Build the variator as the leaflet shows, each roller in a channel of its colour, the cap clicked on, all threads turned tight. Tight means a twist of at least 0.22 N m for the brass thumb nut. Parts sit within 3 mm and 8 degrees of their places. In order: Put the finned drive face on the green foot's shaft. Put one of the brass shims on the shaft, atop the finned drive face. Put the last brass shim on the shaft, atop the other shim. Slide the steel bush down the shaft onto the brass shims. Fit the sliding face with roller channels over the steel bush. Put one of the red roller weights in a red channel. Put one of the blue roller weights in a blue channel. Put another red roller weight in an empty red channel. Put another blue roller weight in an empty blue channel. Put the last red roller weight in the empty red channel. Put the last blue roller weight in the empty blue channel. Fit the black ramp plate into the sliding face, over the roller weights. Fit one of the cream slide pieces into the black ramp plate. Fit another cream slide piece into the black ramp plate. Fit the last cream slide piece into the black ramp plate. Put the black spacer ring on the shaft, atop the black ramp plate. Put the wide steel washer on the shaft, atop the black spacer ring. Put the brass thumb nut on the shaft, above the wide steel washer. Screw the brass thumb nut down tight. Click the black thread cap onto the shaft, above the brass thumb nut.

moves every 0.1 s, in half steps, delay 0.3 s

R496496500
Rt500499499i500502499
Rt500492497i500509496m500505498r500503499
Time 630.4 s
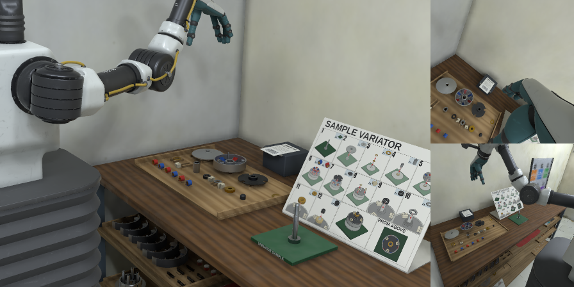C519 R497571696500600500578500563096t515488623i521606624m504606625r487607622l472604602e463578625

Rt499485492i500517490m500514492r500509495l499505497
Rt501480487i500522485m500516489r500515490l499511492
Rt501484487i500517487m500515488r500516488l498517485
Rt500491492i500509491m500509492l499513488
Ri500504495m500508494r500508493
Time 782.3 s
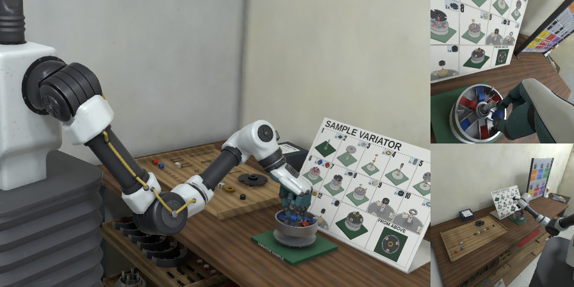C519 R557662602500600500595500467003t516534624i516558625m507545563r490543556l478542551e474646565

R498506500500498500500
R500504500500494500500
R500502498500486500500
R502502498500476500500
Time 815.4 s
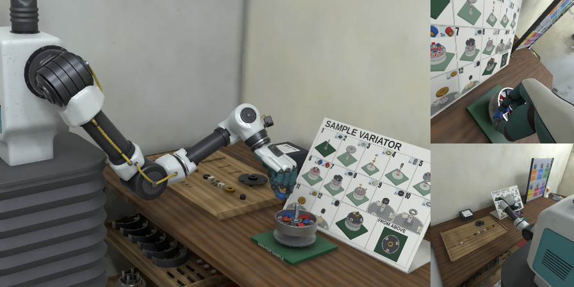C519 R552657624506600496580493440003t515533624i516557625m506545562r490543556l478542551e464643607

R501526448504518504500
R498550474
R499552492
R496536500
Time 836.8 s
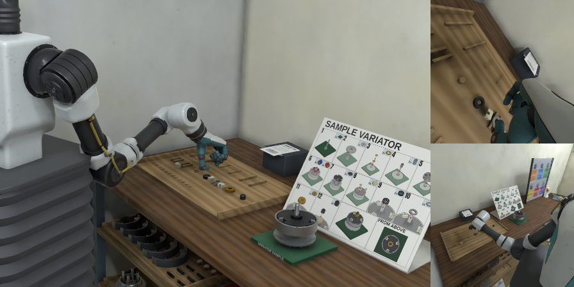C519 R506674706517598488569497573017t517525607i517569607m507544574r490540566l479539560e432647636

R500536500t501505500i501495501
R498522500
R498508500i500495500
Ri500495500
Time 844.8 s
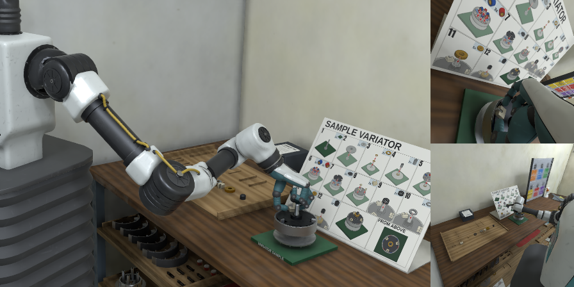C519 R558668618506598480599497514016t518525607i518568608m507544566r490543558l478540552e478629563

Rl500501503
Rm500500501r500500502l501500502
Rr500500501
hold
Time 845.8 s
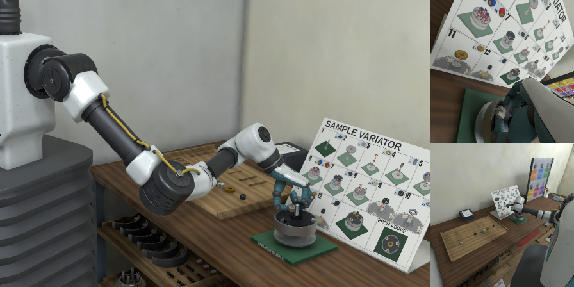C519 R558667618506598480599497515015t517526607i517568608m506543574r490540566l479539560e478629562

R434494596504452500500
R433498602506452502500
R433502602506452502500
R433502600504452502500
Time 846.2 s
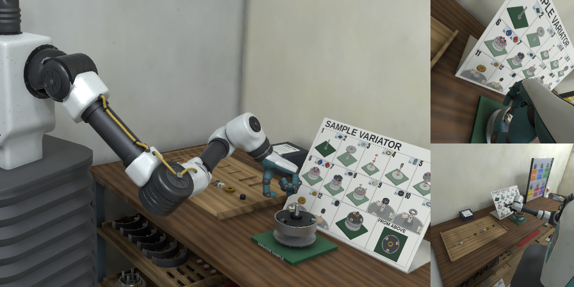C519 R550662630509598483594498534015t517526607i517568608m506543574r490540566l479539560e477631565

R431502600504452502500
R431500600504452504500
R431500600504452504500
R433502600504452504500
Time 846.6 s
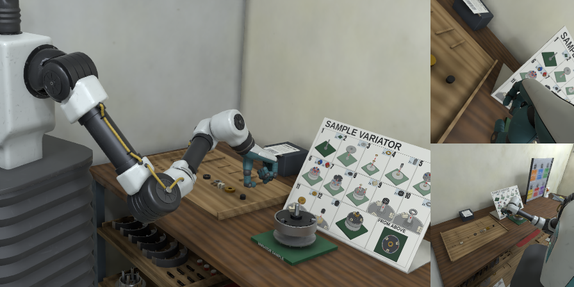C519 R537663649512599489578497563015t517526607i517568608m506543574r490540566l479539560e469643577

R433502600504452504500
R433502598502452506500
R433502600502452506500
R433502598502452504500
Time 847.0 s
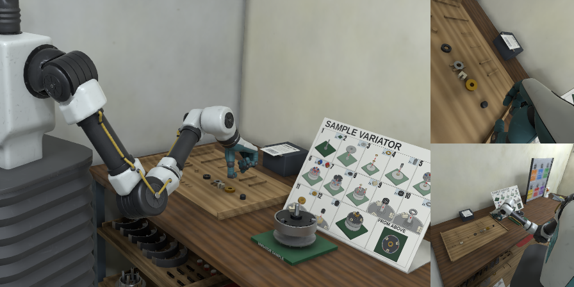C519 R522664672512599496550497586015t517526607i517568608m506543574r490540566l479539560e459650599

R433500598502452504500
R433500598502452506500
R433500600502452506500
R433502598502452506500
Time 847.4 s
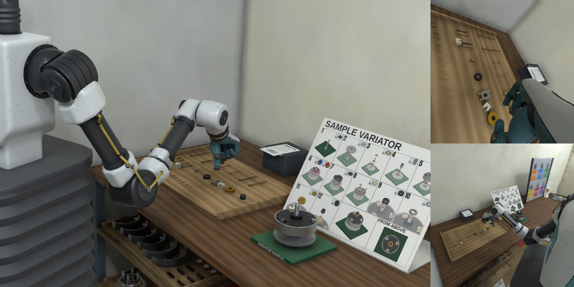C519 R510665689509600500523498597015t517526607i517568608m506543574r490540566l479539560e453650613

R433502598500452504500
R433502600500452504500
R433502600500452504500
R434510594500454506500
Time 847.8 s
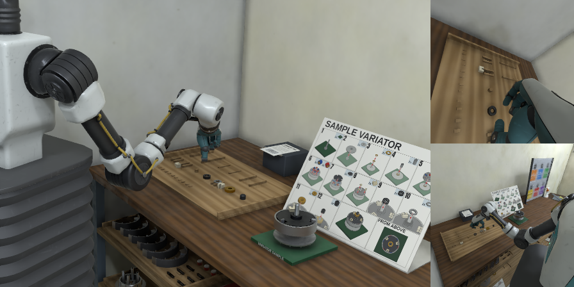C519 R497666709505600503490498600015t517526607i517568608m506543574r490540566l479539560e449645630

R440518584500460504500
R458532559500472502500
R478536531500484500500
R491528509
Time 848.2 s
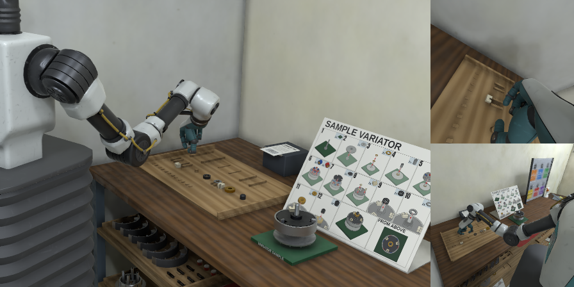C519 R484667728500600502459498591015t517526607i517568608m506543574r490540566l479539560e447634647

hold
hold
hold
hold
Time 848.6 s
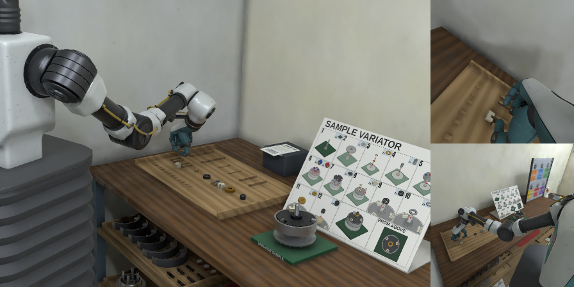C519 R478674737499600502446498584015t517526607i517568608m506543574r490540566l479539560e447626653

hold
R496498498
hold
hold
hold
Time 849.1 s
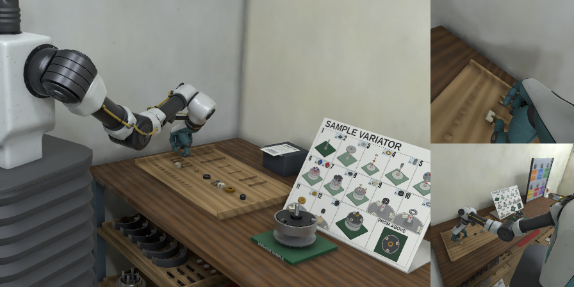C519 R478674737499600502446498584015t517526607i517568608m506543574r490540566l479539560e447626653

R494514500500498500500
R492530497500496500500
R492542497500496500500
R496540498t500505500i500495500
R496530498500498500500
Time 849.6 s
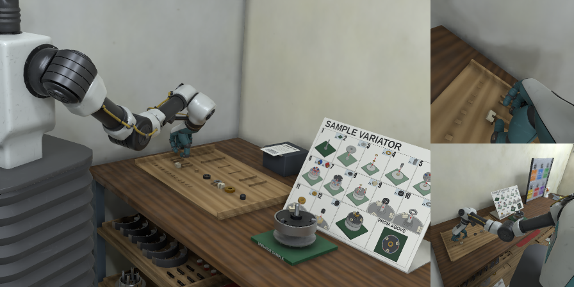C519 R478675736499600502446498584015t517526607i517568608m506543574r490540566l479539560e447627653

R498516500i500495500
Ri500495500
Rt500501500i500495500
R496496498t501502500i501495500
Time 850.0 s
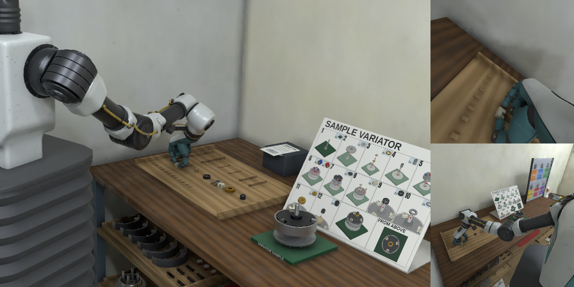C519 R477684736499600502444498583010t517529607i517565608m506543574r490540566l479539560e448626653

Rt500500499i500499499
Rt501503497i501497497m500500498r500500498l500501498
Rt500505497i501495497m500500497r500500497l501500497
Rm500500497r500500497l501500497
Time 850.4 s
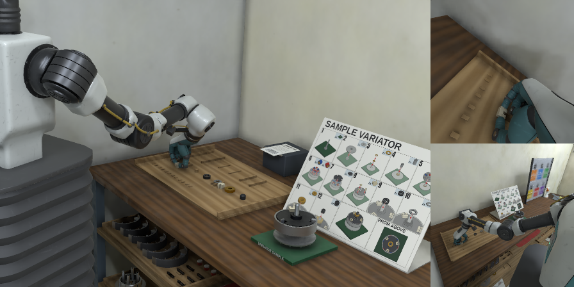C519 R477684736499600502444498583006t518530607i518560609m506543574r490540566l479539560e448626653

Rt500505498i501493497m500500497r500500497l501500497
Rm500500497r500500497
Rm500500497r500500497l500500498
Rm500500497r500500497l500500498
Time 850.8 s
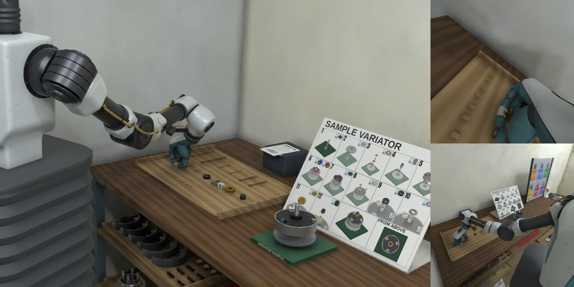C519 R477684736499600502444498583005t518532606i518560608m507543571r490540563l479539557e448626653

hold
Rm500500497r500501498l500501498
hold
hold
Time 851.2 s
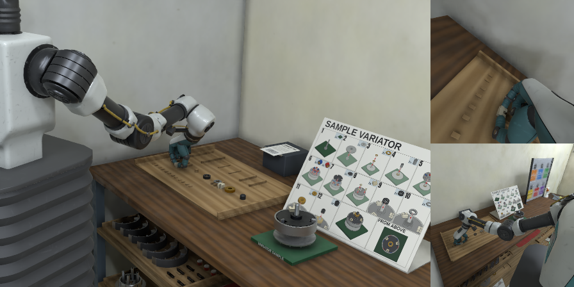C519 R477684736499600502444498583005t518532606i518561608m507543566r490540559l479539553e448626653

R503478492500502500500m500501498r499501498l500501499
R513460481500504500500
R539452454500510500500
R563458430500516500500m500501500r500502499l500501499
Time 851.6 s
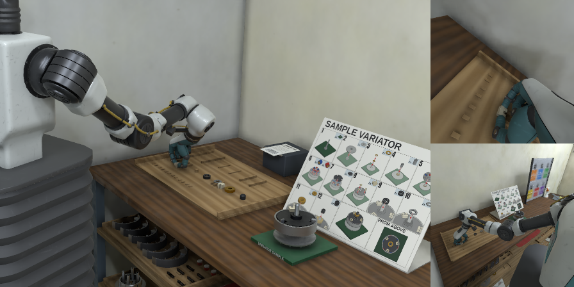C519 R477684736499600502444498583005t518532606i518561608m507543564r490541558l479540552e448626653

R582466409500522500500
R591470402500522500500
R591472400500522500500
R591474400500522500500
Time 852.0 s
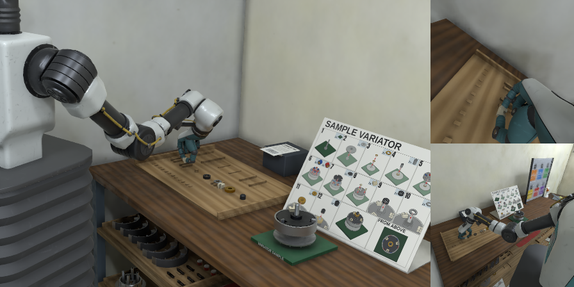C519 R489676724499600502453497588006t518532606i518561608m507545563r490543556l478542551e452634643

R591474400500524500500
R589474402500524500500
R591474400498524500500
R591474402500522500500
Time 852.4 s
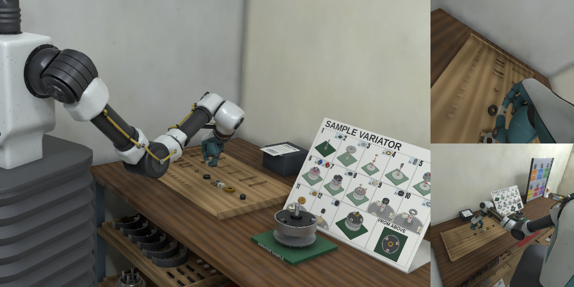C519 R508671704500600503467497594005t518532606i518560608m507545563r490543556l478542551e463639627

R591474402500522500500
R591474398500524500500
R591472400500524500500
R591472400500524500500
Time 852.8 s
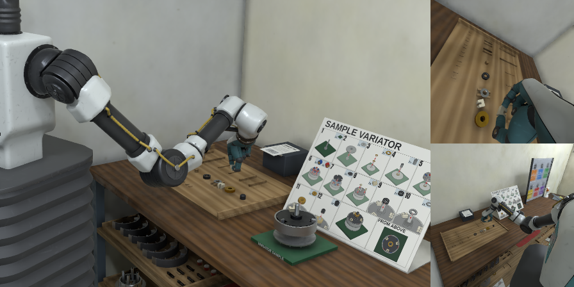C519 R524667687500600503481497598005t518532606i518560608m507545563r490543556l478542551e472638614

R589474402500524500500
R589474400500524500500
R589474400500524500500
R586474406500522500500
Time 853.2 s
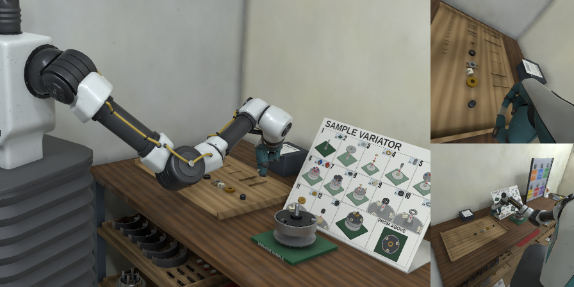C519 R545662666500600503499497600005t518532606i518560608m507545563r490543556l478542551e485629593

R571478421500518500500
R552482439498514498500
R526488468
Rt499503499i502492496
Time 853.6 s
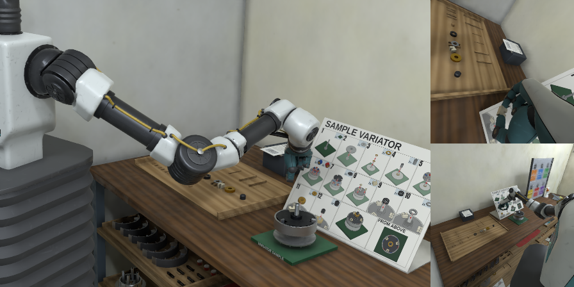C519 R561658649500600503513497599005t518532606i518560608m507545563r490543556l478542551e490621585

R498496500500500500500
R496496500
hold
hold
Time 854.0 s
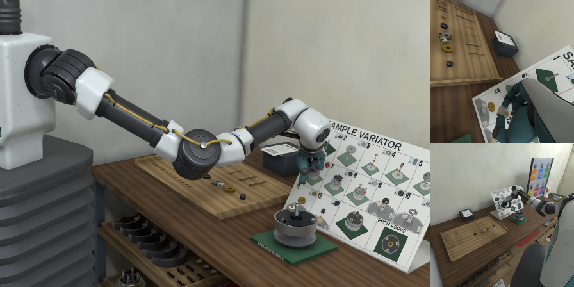C519 R567657643501600502517498598005t518532606i519560608m507545563r490543556l478542551e493617584

hold
B500500499
B500500489
B500500472
B500500456
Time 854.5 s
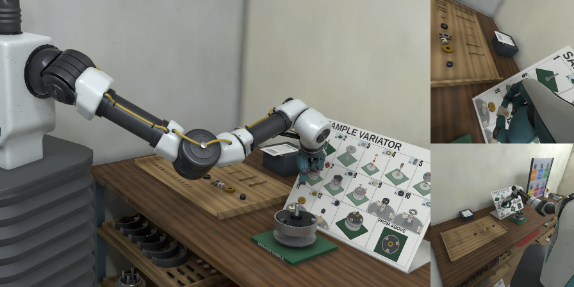C519 R567657643500600502517498598006t517532606i519560608m507545563r490543556l478542551e493617584

B500500447
B500500446
B500500455
B500500472
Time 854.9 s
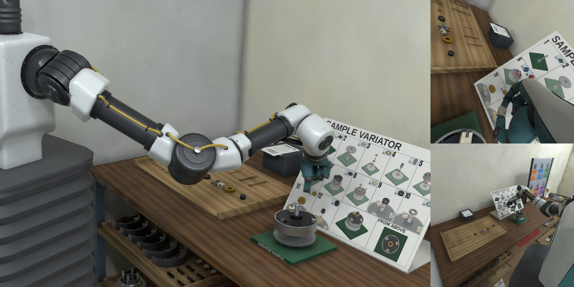C519 R569657621501600502529498596006t517532606i519560608m507545563r490543556l478542551e488617571

hold
hold
hold
hold
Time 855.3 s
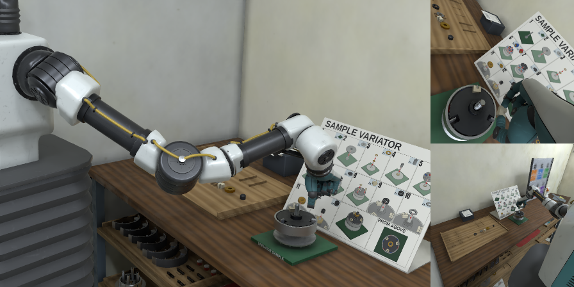C519 R568657604501600503537497593006t517532606i519560608m507545563r490543556l478542551e484617562

hold
hold
R494514500
R494532502
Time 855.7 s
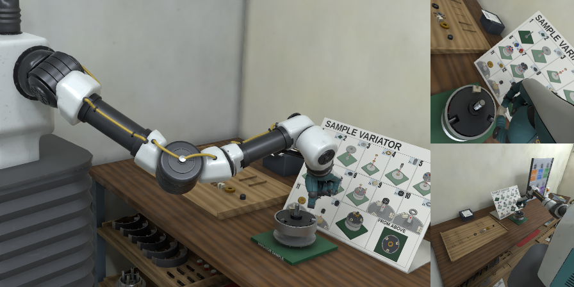C519 R568657605501600502537498593006t517532606i519560608m507545563r490543556l478542551e484617562

R494530502
hold
hold
R496496500
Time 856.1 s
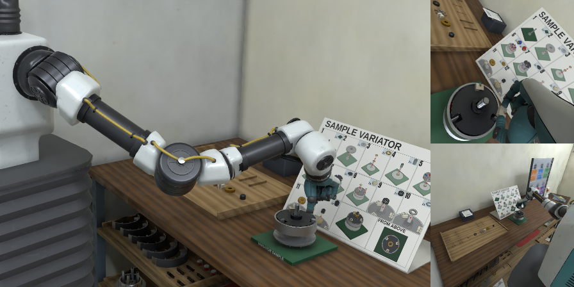C519 R568661605501600502537498593006t517532606i519560608m507545563r490543556l478542551e484618562

hold
R498498500500502498500t501504498
R500502500500504498500
R500508500500504500500
R498510500
R498512502500502500500
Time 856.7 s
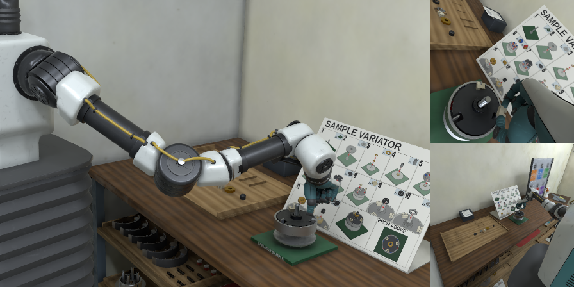C519 R568662605501600502538497593006t518532606i519560608m507545563r490543556l478542551e483619562

R498512500
R498510500
R498504498
R498504500
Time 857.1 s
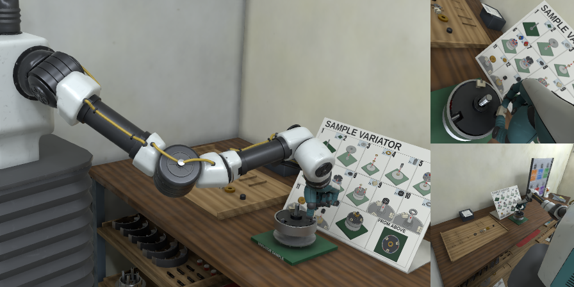C519 R569664605501600502539497592006t518532606i519560608m507545563r490543556l478542551e483620563

R498504500
R496504500
R496500500
hold
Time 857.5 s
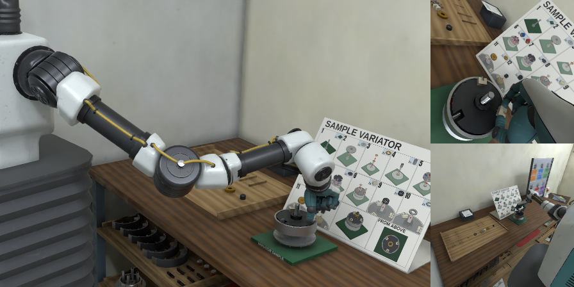C519 R569667605501600502539497592006t518532606i519560608m507545563r490543556l478542551e483620564

hold
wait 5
R498496506500478500500
R499496514500458500500
R499494516500462500500
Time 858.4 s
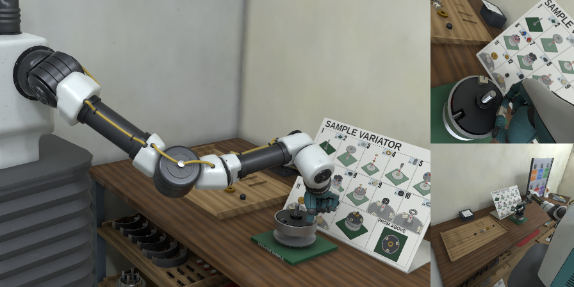C519 R569668605501600502539497592006t518532606i519560608m507545563r490543556l478542551e483620564

hold
R494494502
hold
hold
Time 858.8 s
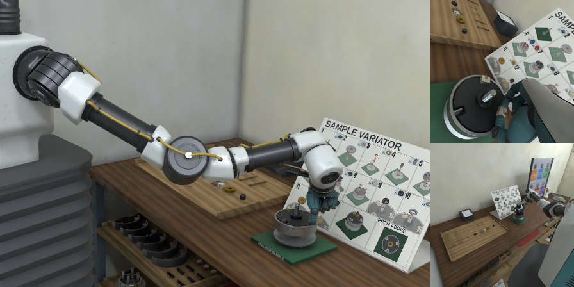C519 R570668607501600503520497598006t518532606i519560608m507545563r490543556l478542551e488615574

hold
hold
Rt500502499i500496498
Rt500501500i500499500
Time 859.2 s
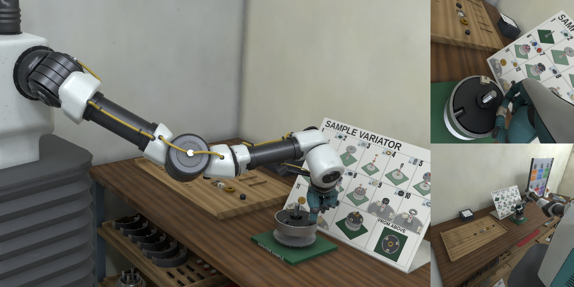C519 R569668607501600502519498598006t518532606i519560608m507545563r490543556l478542551e488616574

Rt500498500i500502500
Rt500495500i500504500
Rt499493499i499507499m500499503r500499502l500499501
Rm500499506r500496503l501497503
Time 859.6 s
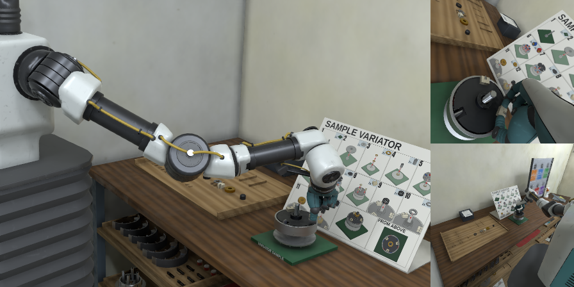C519 R569668607501600502520498598006t518532607i519561608m507545563r490543556l478542551e488616574

Rt499498500m500498507r500499505l500499504
Rm500500506r500499504l501499503
Rt500501500m500500505r500501505l501499506
Rt500501500
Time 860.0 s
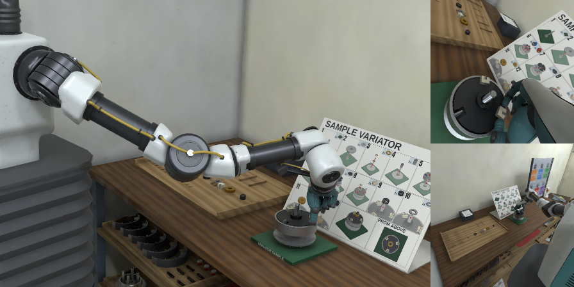C519 R569668607501600502520498598016t518525606i518567608m507544566r490541557l478540552e488616574

Rr500500503
Rr500500502
hold
Rm500500501r500499501
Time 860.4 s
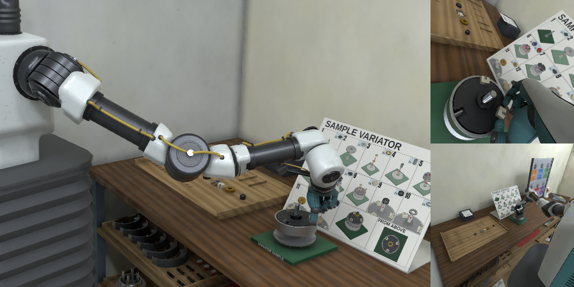C519 R569668607501600502520498598015t517526606i518568608m507544574r490541564l479539559e488616574

hold
R496490500
R494468502
R492444505
R478434527500504500500
R460440555500506500500
R440466586500510500500
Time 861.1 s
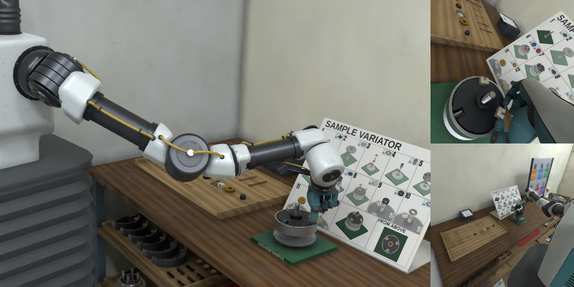C519 R569666607501600502520498598015t517526606i518568608m507544574r490540566l479539559e488615573

R429490606502512500500
R422508617502514500500
R424512617502514500500
R424514617500514500500
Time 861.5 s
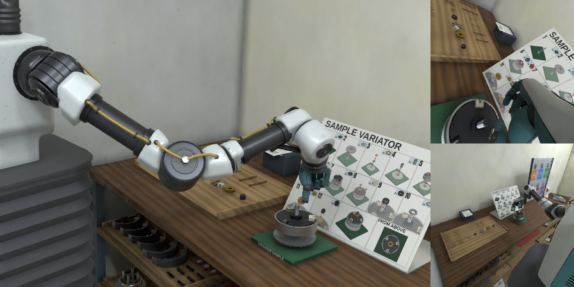C519 R561656619501600502525498597015t517526606i518568608m507544574r490540566l479539559e482623568

R424516617500512500500
R424516615500512500500
R424514615500514500500
R424512615500514500500
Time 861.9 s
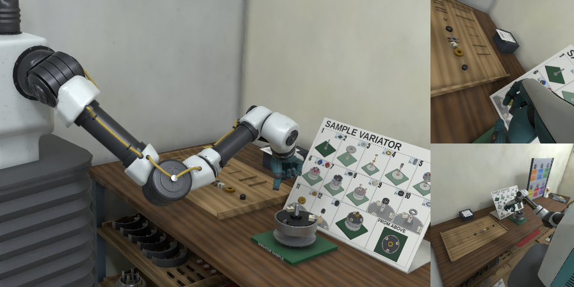C519 R548658639501600502533497594015t517526606i518568608m507544574r490540566l479539559e476633576

R424514617500514500500
R424514615500512500500
R424516613500512500500
R429522608500512498500
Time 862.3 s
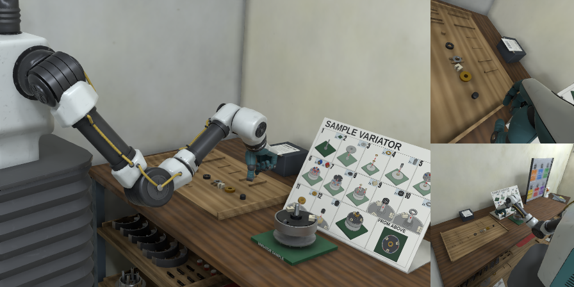C519 R533662662501600503541497591015t517526606i518568608m507544574r490540566l479539559e463643597

R435530598500512498500
R453540569
R473544538500504500500
R489532511
